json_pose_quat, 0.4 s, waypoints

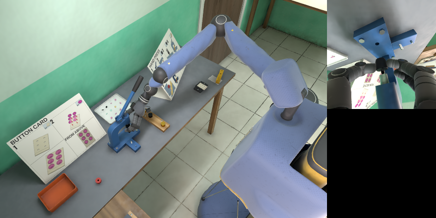R 711 334 91, 5 74 -67, -93 28 23, 33, tips 0 -23 159, 15 20 161, -15 44 168. Camera -38 702 1238, 47 -41 -78, -69 -73 -3
{"arm": {"position": [0.711, 0.334, 0.091], "rotation": [0.248, -0.508, 0.761, 0.318], "gripper": 0.033, "thumb": [0.000, -0.023, 0.159], "index": [0.015, 0.020, 0.161], "middle": [-0.015, 0.044, 0.168]}}

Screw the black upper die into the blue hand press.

{"arm": {"position": [0.711, 0.334, 0.098], "rotation": [0.247, -0.508, 0.761, 0.318], "gripper": 0.018, "thumb": [0.000, -0.018, 0.156], "index": [0.015, 0.013, 0.158]}}
